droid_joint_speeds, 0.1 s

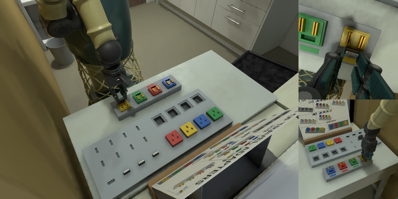R joints 160 -5 7 133 5 -27 6, 526 -149 81, 0 0 -100, -3 -100 0, 24. Torso joints 443. Camera 1062 -315 705, -55 32 -77, 55 84 -4

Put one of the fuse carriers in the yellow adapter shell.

[-0.06, 0.00, 0.00, 0.00, 0.00, 0.05, 0.00, 1.00, 0.000]
